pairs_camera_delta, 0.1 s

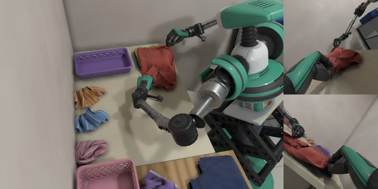R 170 -305 1682, -69 68 25, -61 -35 -71, 0, tips 14 43 124, 22 51 126, 4 50 125, -13 47 121, -28 49 110. L 52 -53 1469, 23 12 97, -11 99 -9, 0, tips 14 -44 122, 21 -56 126, 4 -54 125, -13 -49 122, -28 -51 109. Base. Camera 1772, 0 -72 -69

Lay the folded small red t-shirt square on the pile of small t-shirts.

R: position x=-3 y=-13 z=+7 rotation rx=+1.5 ry=+4.9 rz=-0.8 grip=+1 thumb thumb_x=+4 thumb_y=+23 thumb_z=-10 index index_x=-2 index_y=-15 index_z=-6 middle middle_x=+0 middle_y=-7 middle_z=-4 ring ring_x=+0 ring_y=+0 ring_z=+0 little little_x=+0 little_y=+0 little_z=+0 | L: position x=-1 y=-2 z=+1 thumb thumb_x=+3 thumb_y=-15 thumb_z=-6 index index_x=-1 index_y=+14 index_z=-5 middle middle_x=+0 middle_y=+5 middle_z=-2 little little_x=+0 little_y=+0 little_z=+0 | base forward=+0 left=+0 turn_left=+0.0
